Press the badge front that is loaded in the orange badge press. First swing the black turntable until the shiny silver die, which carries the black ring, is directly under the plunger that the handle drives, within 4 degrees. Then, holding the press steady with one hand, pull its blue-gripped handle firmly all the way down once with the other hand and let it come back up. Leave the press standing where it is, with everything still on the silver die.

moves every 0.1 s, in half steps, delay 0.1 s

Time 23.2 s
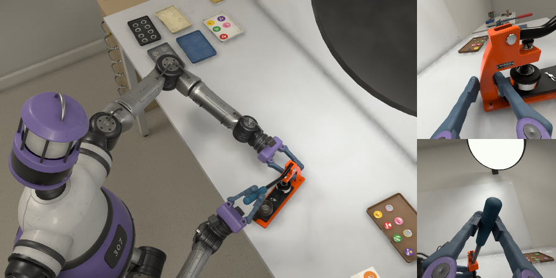C553 R525808434567432530563531429015e453828348 L560849476574529439436501423028e456809552

hold
hold
R498524499494498510500
R505512504486498517500
R511492512479500521500e506466468
R517474517473500525500
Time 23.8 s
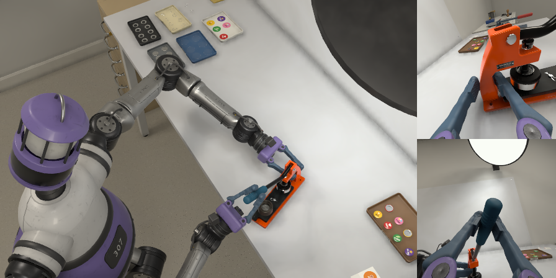C553 R526807435572441535561531427015e453824344 L560849476574529439436501423028e456809552

R522464524472500523500
R526460528472500523500
R526462531473500522500
R528464532475500520500
R529468533475500520500e511412520
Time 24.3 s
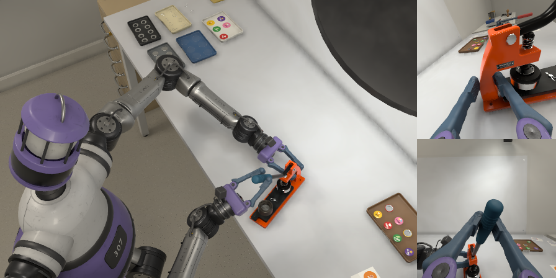C553 R532795443582469547555523420015e457806343 L560849476574529439436501423028e456809552

R532470536475500520500
R534474537475500520500
R534478537475500520500
R535482539475500520500
R535486539476500519500
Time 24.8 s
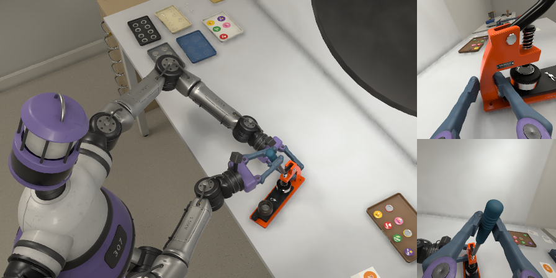C553 R541786453586500551551512415015e455778355 L560849476574529439436501423028e456809552

R528490532481500516500
R522496524487500512540
R514500512493500505540
R505502504500500500540
R503502500501500498540
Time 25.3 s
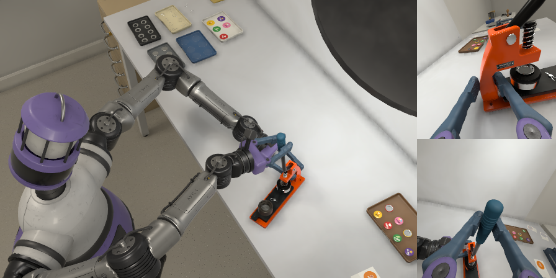C553 R545784459585514551550508414047e451766366 L560849476574529439436501423028e456809552

R500500500501500498536
R500500500
hold
hold
R498500499
R490498494
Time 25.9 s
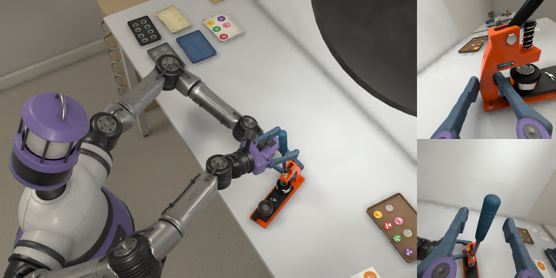C553 R545784458585513551550508414070e451767366 L560849476574529439436501423028e456809552

R476496485500500500504
R458494475
R445492466500500500507 L498506496
R436490461 L504506501
R432490459e477466441 L511506509499500502500
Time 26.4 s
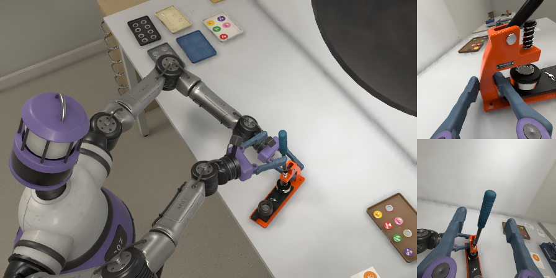C553 R532782451585513551550508414077e449762352 L560849476573529439436501423028e456809552

R435490462 L523506525499496502500
R442494466499500502503 L536506541499492502500
R456496475 L545506555499490502500
R470498482 L548506560499488502500
R488500492 L553506570499486502500
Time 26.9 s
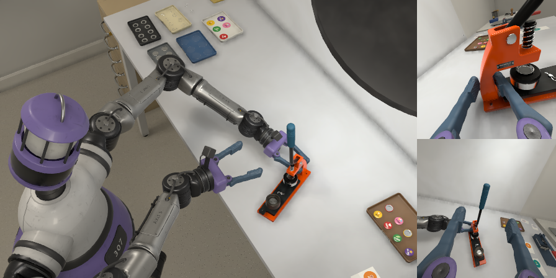C553 R517780442585513551550507414080e444755341 L569849486576529442439501420028e458808551

L555504574499486502500
R500502503 L554504576499486502500
L552504574499486502500
L549504574499486502500
L548502579499484502500e516494488
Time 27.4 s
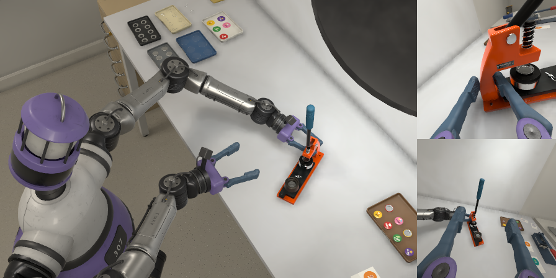C553 R517780442585513551550507414080e443755340 L581849503581529449446501416028e462809548

L545502579499484502500
L544502578499486502500
R502500501 L543502579499486502500
L541500581499486502500
L538500578499486502500
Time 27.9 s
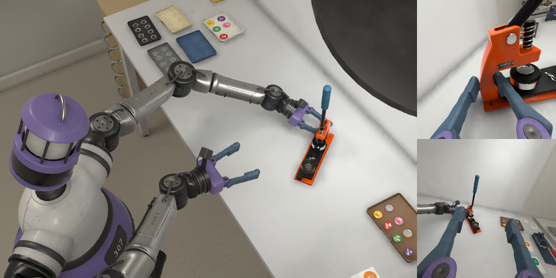C553 R517780442585513551550507414080e443755340 L592849522585529456454501411028e468809543

L535500573499486502500
L530500563499486502500
L525500554499488502500
L519500543
L512500532499492502500
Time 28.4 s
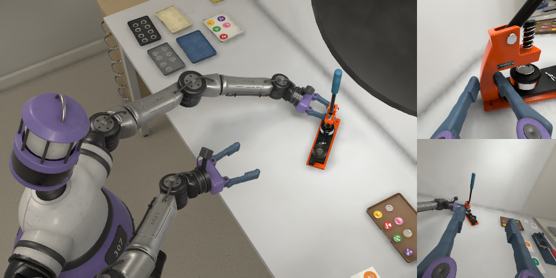C553 R517780442585513551550507414080e443755340 L599849537588529463461501408028e476813534

L507500519
hold
hold
L503500508499496502517
hold
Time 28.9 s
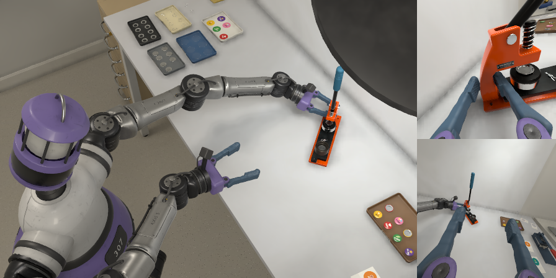C553 R517780442585513551550507414080e443755340 L599849538589529465463501407034e477813533

hold
hold
L497498500
L488498508
L477498517
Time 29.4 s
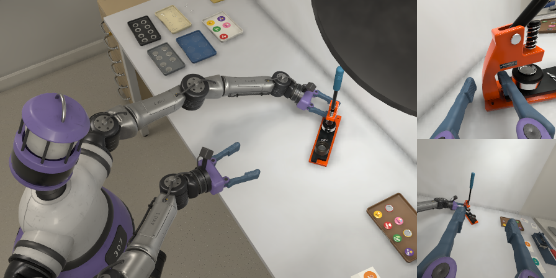C553 R517780442585513551550507414080e443755340 L599849539589529465464500407045e476812535

L462498523
L448494524500502500505
L439488524
L439480524500500500518
L441460523
